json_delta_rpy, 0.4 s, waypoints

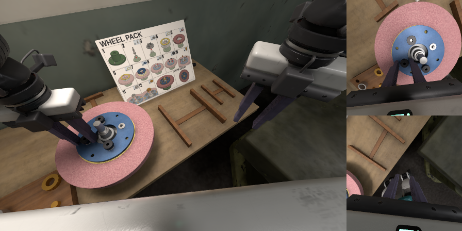R 300 -210 222, 0 0 -100, -54 -84 0, 35. L 324 236 149, -1 0 -100, 10 -100 0, 35. Base. Head -5 54. Camera 143 -7 481, 58 -6 -81, -9 -100 0

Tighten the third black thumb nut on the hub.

{"right": {"position": {"x": 0.1, "y": -0.3, "z": -0.1}}, "left": {"position": {"x": -0.1, "y": -0.2, "z": 0.8}, "rotation": {"roll": 0.4, "pitch": -0.4, "yaw": 53.8}}, "base": {"forward": 0.0, "left": 0.1, "turn_left": 0.0}, "head": {"pan": -0.1, "tilt": 0.0}}
